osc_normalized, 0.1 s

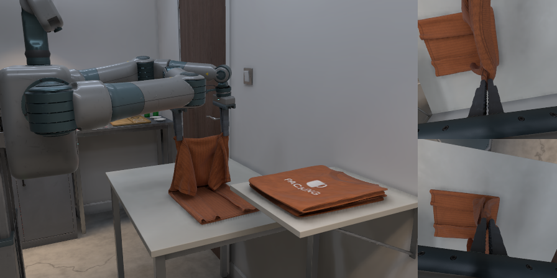R 555 269 1073, 7 5 -100, 0 100 5, 7. L 771 265 1071, 7 5 -100, 0 100 5, 5. Base. Camera 57 -1153 1411, 40 89 -23, 91 -41 -1

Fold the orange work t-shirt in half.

[0.028, -0.043, -0.025, 0.000, 0.000, 0.000, 0.91, 0.001, -0.046, -0.028, 0.006, -0.015, 0.001, 1.00, 0.000, 0.000, 0.000]
